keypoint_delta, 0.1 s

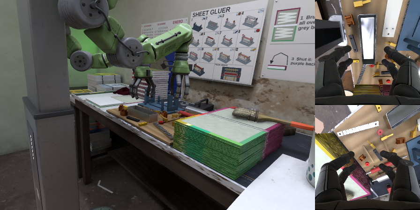R 104 160 856, 0 100 0, -19 0 98, 60, tips 18 -38 147, 18 38 146, -18 38 146, -18 -38 147. L -67 199 981, 0 100 1, 77 0 64, 78, tips 18 47 147, 18 -47 147, -18 -47 147, -18 47 147. Base. Camera 1185, 1 25 97, 100 -5 0

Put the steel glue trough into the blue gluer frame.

R499500505501499494499500503i500501500m500501500r500500500 L499501504503500502497499496t500500500i500500500m500500500r500500500 B501501499
